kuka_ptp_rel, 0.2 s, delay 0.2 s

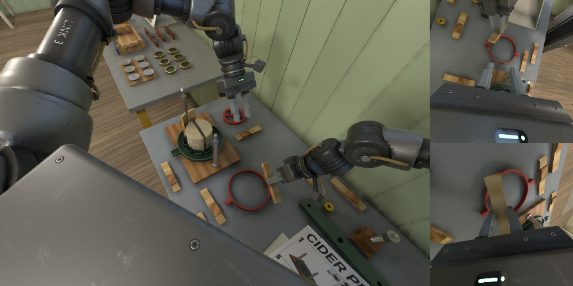R joints 86 20 -113 107 -43 2 -54, 426 -27 103, -15 44 -89, -71 58 41, 27. L joints 108 29 -119 93 -50 45 48, 503 145 265, -35 -46 -82, -88 45 12, 34. Torso joints 738. Base. Camera 113 34 683, 50 27 -82, 47 -88 0

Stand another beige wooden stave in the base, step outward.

R: PTP_REL {A1 -0.39, A2 -0.23, A3 1.30, A4 -4.00, A5 4.14, A6 8.44, A7 -11.37}
R: GRIP(0.0)
L: PTP_REL {A1 0.71, A2 1.87, A3 -1.15, A4 3.62, A5 5.30, A6 -2.75, A7 -10.68}
